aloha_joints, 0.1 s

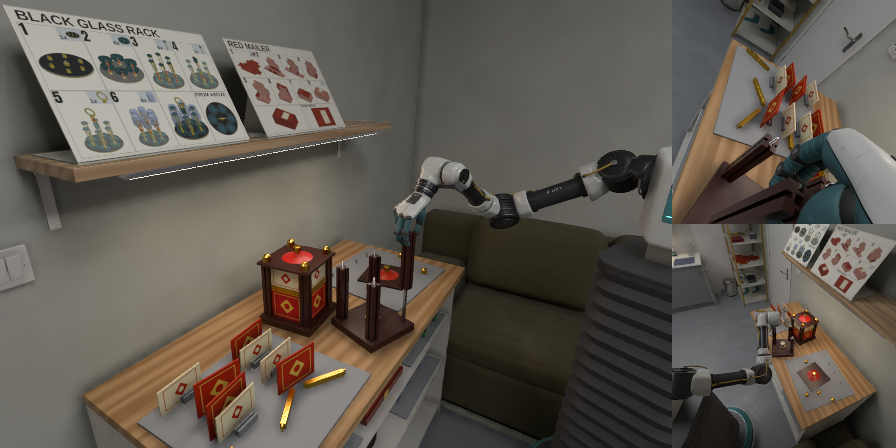R joints 31 51 96 52 -86 -1, 515 -487 315, 2 -4 -100, 100 9 2, 21, tips 13 30 124, 24 66 125, 6 67 125, -10 43 56, -22 42 51. Torso joints 443. Base. Camera 1265 260 724, -52 -79 -33, -84 55 0
[0.533, 0.897, 1.675, 0.913, -1.499, -0.019, 0.22, 0.013, 0.030, 0.124, 0.024, 0.066, 0.125, 0.006, 0.067, 0.125, -0.010, 0.043, 0.056, -0.022, 0.042, 0.051, 0.443, 0.000, 0.000, 0.000]

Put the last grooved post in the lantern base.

[0.474, 0.888, 1.662, 0.902, -1.439, -0.029, 0.07, 0.019, 0.061, 0.111, 0.022, 0.049, 0.120, 0.005, 0.050, 0.119, -0.011, 0.043, 0.056, -0.022, 0.042, 0.051, 0.443, 0.000, 0.000, 0.000]
